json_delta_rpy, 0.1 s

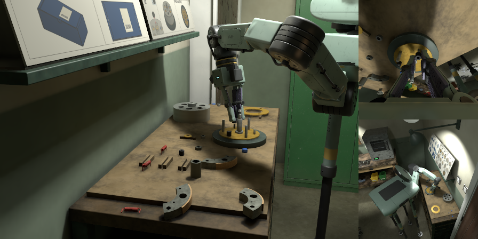R 493 -111 937, -8 30 -95, -97 -25 0, 13. Camera 995 932 1244, -28 -92 -27, -95 30 -1

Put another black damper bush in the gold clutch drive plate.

{"arm": {"position": {"x": -0.1, "y": -0.5, "z": -2.3}, "rotation": {"roll": -0.3, "pitch": -0.2, "yaw": 0.0}, "grip": 0.06}}
